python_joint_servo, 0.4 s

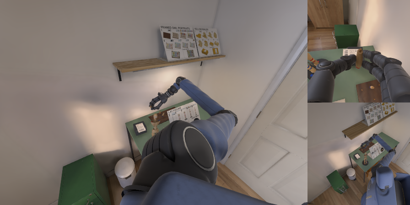R joints -55 50 79 96 -82 22 116, 345 -861 294, 67 36 -65, 55 -82 11, 11, tips 0 -16 177, 15 17 178, -15 18 178. Torso joints 921. Base. Head -72 32. Camera 78 -97 858, 27 -80 -54, -95 -31 0
arm.servo_j([-0.958, 0.879, 1.379, 1.676, -1.438, 0.381, 2.016])
arm.gripper.move(0.011)
arm.move_thumb(0.000, -0.016, 0.177)
arm.move_index(0.015, 0.017, 0.178)
arm.move_middle(-0.015, 0.018, 0.178)
torso.move(0.921)
base.move(0.000, 0.000, 0.000)
head.move(-1.253, 0.558)

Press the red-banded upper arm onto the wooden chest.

arm.servo_j([-0.941, 0.745, 1.533, 1.995, -1.462, 0.360, 2.296])
arm.gripper.move(0.000)
arm.move_thumb(0.000, 0.002, 0.169)
arm.move_index(0.015, 0.004, 0.173)
arm.move_middle(-0.015, 0.004, 0.173)
torso.move(0.920)
